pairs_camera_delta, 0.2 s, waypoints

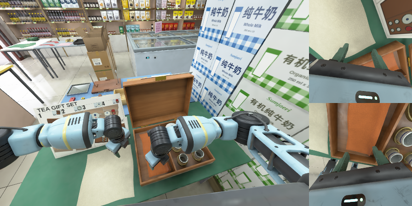R 18 282 500, -1 74 67, 75 -44 50, 69. L -170 247 559, -1 74 68, 47 -60 65, 70. Base. Head -6 42. Camera 632, 0 -74 -67

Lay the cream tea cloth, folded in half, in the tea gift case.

R: position x=-70 y=+0 z=+0 rotation rx=+0.4 ry=-19.7 rz=-16.9 | L: position x=-110 y=+55 z=-45 rotation rx=-0.2 ry=-17.4 rz=-16.0 | base forward=+0 left=+0 turn_left=+0.0 | head pan=-0.5 tilt=+0.2
